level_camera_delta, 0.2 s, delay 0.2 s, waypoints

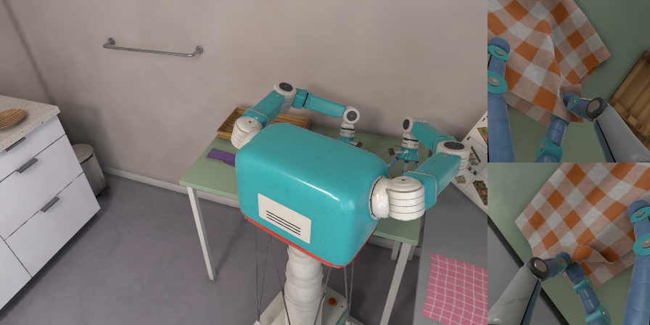R 551 1036 1125, -18 89 -41, 36 45 81, 0, tips 0 -6 125, 75 0 122, 0 5 122, -75 0 122. L 327 1031 1224, -18 89 -42, -36 -45 -81, 0, tips 0 2 123, 75 0 122, 0 -6 128, -76 0 122. Base. Camera 1095, -6 62 78, 100 9 0

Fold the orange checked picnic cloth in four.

R506517512498500501500t500520487i500500500m500478484r499500500 L505519513497500500500t500483489i500500500m500535477r501500500 B500500500
